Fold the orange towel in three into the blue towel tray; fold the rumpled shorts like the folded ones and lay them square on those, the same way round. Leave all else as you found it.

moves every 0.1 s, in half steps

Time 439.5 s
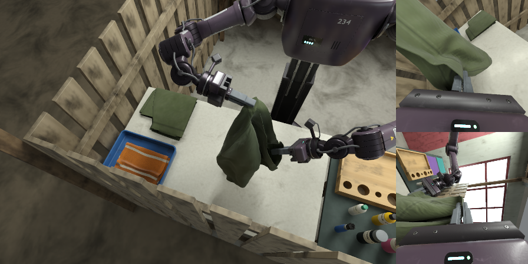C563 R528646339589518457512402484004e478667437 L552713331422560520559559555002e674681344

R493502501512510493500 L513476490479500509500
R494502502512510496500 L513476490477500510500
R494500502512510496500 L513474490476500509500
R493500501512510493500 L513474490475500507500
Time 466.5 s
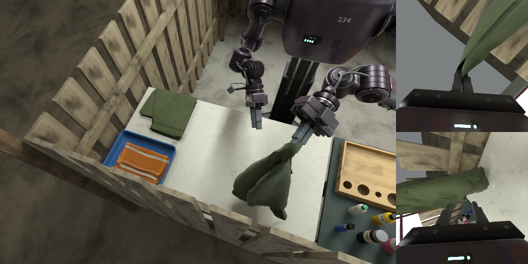C563 R539709354505556417488582555048e548714475 L547644303438517424570556456002e663664336

L496498482 B490500500
L494498479 B488499500
L493498478 B487499500
L494496479 B486499500
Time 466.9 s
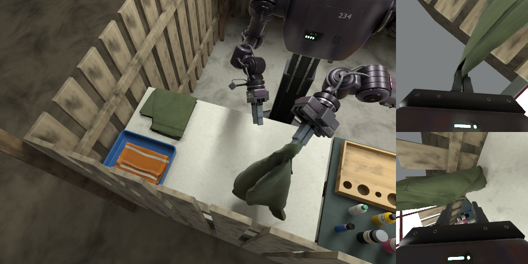C563 R541709358505556417488582555048e550714480 L547644303438517424570556456002e665662340

L493498478 B485500500
L492500473 B484500500
L492498473 B484499500
L492498473 B485499500
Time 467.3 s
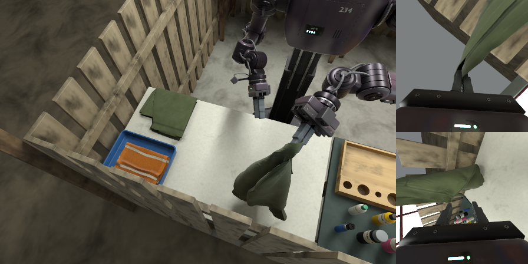C563 R544709365504556417488582555048e552714487 L547643303438517424570556456002e666660346

L490500475 B485499500
L492498473 B484500500
L495496474 B484500500
L495496478 B486499500
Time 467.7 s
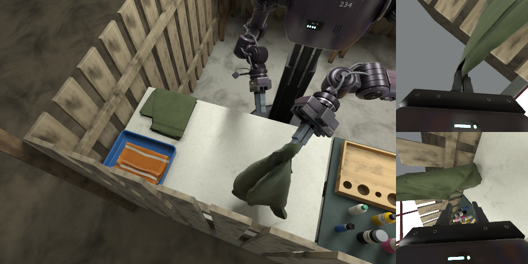C563 R546709372505556417488582555048e554714493 L547643303438517424570556456002e667658352

L495498478 B487499500
L491502479 B488499501
L494500482 B489500500
L496496485 B490500500
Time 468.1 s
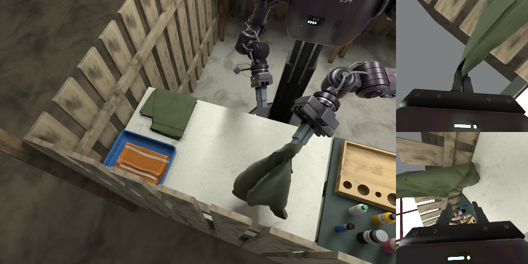C563 R547709377505556417488582555048e556714498 L547644303438517424570556456002e667657357

L499496488 B491500500
L500498490 B493499500
L498498494 B495500500
L498500497
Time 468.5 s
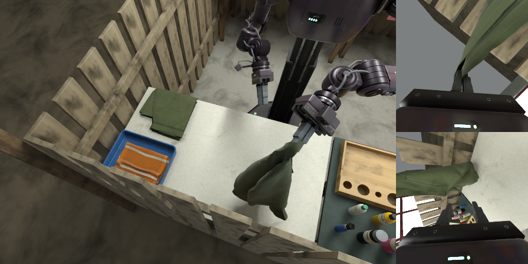C563 R548709380505556417488582555048e557714501 L547643304438517424570556456002e667657360

hold
hold
hold
hold
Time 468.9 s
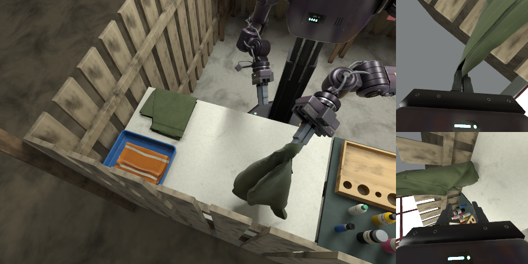C563 R548709380505556417488582555048e557714501 L548644303438517424570556456002e667657360

hold
hold
hold
hold
hold
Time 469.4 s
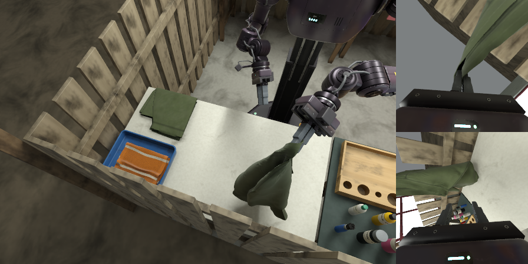C563 R548709380505556417488582555048e557714501 L548644303438517424570556456002e667657360

hold
hold
R503498498500502500500 L504498502497496500500
R507498492 L506496501496492498500
